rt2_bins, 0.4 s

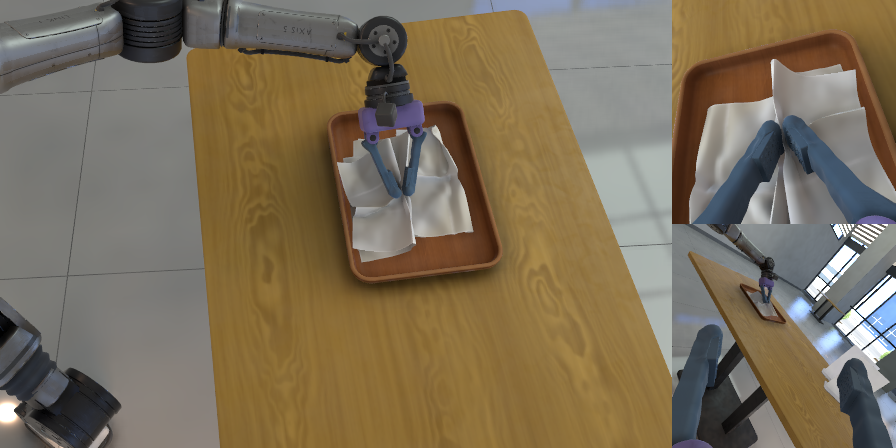R 440 -141 1023, 4 100 -7, 91 -1 40, 100. L 475 651 801, 54 -50 -68, -68 -73 0, 2. Camera 787 62 1769, -31 42 -85, 81 59 0

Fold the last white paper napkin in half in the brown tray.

0 128 128 128 128 128 128 0 136 136 123 126 126 130 244
